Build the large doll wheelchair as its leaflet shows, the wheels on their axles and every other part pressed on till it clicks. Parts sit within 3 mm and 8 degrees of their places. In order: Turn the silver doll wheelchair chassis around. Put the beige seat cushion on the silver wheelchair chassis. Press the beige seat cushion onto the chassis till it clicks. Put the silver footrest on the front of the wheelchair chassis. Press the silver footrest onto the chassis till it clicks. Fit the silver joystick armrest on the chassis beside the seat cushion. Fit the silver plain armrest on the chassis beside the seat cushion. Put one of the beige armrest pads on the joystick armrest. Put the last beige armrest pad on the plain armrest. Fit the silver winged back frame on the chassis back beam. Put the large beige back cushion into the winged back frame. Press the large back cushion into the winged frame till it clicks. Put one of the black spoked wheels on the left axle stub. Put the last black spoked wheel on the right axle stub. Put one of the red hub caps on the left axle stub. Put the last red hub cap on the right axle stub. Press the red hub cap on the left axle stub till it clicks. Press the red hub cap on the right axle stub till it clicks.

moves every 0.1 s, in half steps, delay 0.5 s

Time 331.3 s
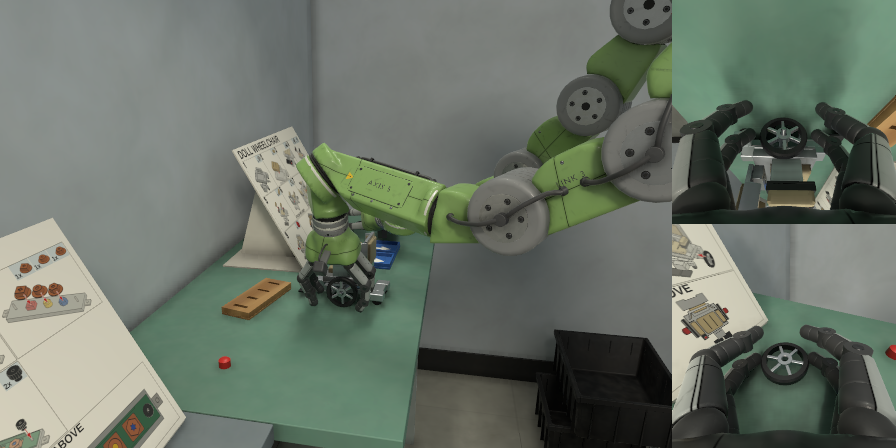C517 R522605601471529591596501530046t519468647i518530646m482537647r482464647e597557497 L503605470508596526404500529069t518542646i518457646m482457646r482542646e559548406

R488474369425510503500m500491499r500508499 L434482437445524548500
R488482369424514501500r500509498 L434486437443522546500
R490492369423518497500 L434494437441520545500
R490502369422520493500m500490498r500510498 L434500435438520543500
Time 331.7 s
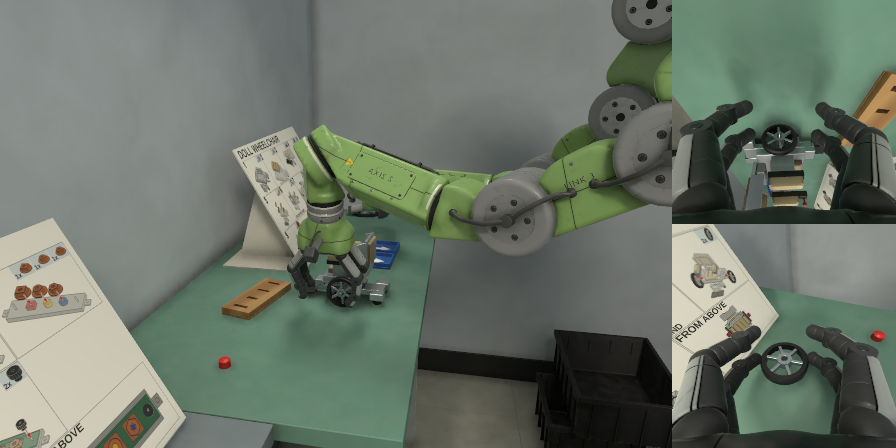C517 R522595589472548583596511526049t519467647i518532646m482536647r482464647e602557491 L498599463500598519406494533069t518542646i518457646m482457646r482542646e560548405

R491512373424522489500 L434506435435520540500
R489524375427522486500m500489498r500511498 L434510437435516538500
R491538381430522483500m500489498 L437516441438514533500
R493546397441520483500r500512498 L447520451447512527500
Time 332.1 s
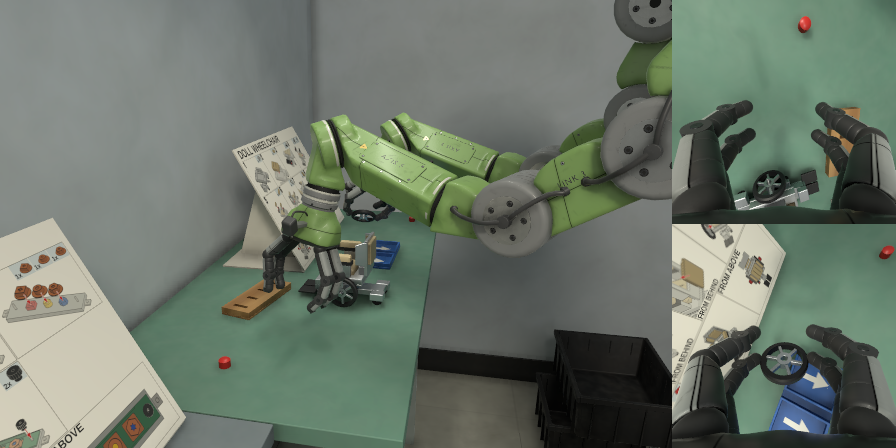C517 R520590559474585547597525508050t519467647i518533646m482536647r482464647e599551490 L482594448466592482418480554069t518543646i518457646m482457646r482542646e561549409

R496546423456516486500m500488498 L462518462457508520500
R498542447473510490500r500513498 L478510476473506515500
R500536465487506495500m500487497 L491504490
R501528479r500514498
